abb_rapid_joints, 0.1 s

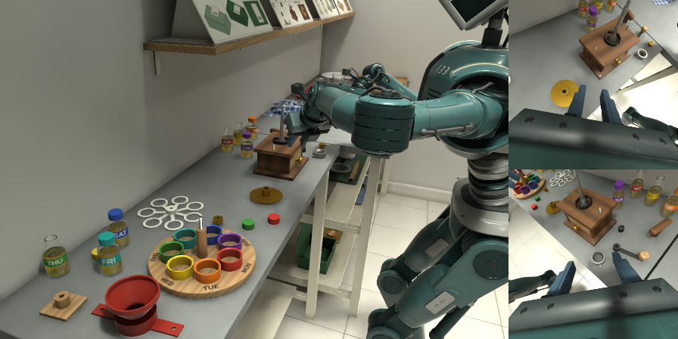R joints 4 47 10 126 -100 80 -23, 418 -246 143, 45 59 -67, 79 -61 -1, 68. L joints 102 62 -105 126 -100 44 20, 449 131 172, 42 -50 -75, -77 -64 0, 27. Torso joints 416. Base. Camera 167 1106 547, 35 -84 -42, -92 -39 1
T_ROB_R: MoveAbsJ [4.1,47.0,9.5,126.0,-100.4,80.1,-22.9], vmax, fine, tool0;
T_ROB_R: g_MoveTo 67.7;
T_ROB_L: MoveAbsJ [102.3,62.0,-104.6,126.5,-100.5,44.1,19.7], vmax, fine, tool0;
T_ROB_L: g_MoveTo 27.1;
Set_torso [415.9];
Set_base [0.0,0.0,0.0];

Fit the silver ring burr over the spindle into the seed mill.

T_ROB_R: MoveAbsJ [11.1,46.6,-3.4,121.8,-107.8,81.8,-21.6], vmax, fine, tool0;
T_ROB_L: MoveAbsJ [102.3,62.0,-104.6,126.5,-100.5,44.0,19.6], vmax, fine, tool0;
Set_base [0.1,0.1,0.0];
